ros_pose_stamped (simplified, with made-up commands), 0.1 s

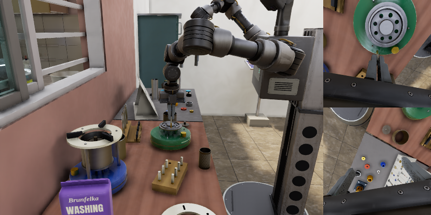R 500 -133 352, 0 0 -100, 62 78 0, 110. L 517 263 164, 0 0 -100, -92 -38 0, 5. Base. Camera 300 1251 542, 24 -92 -31, -97 -26 0
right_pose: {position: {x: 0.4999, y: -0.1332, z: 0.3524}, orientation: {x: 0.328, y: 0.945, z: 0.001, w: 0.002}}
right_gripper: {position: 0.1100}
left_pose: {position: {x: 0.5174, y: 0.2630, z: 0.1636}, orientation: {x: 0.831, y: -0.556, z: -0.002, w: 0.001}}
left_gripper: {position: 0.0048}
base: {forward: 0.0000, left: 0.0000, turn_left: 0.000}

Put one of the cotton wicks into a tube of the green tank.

right_pose: {position: {x: 0.4999, y: -0.1326, z: 0.3527}, orientation: {x: 0.328, y: 0.945, z: 0.001, w: 0.002}}
left_pose: {position: {x: 0.5244, y: 0.2315, z: 0.1664}, orientation: {x: 0.828, y: -0.561, z: -0.001, w: 0.000}}
left_gripper: {position: 0.0000}
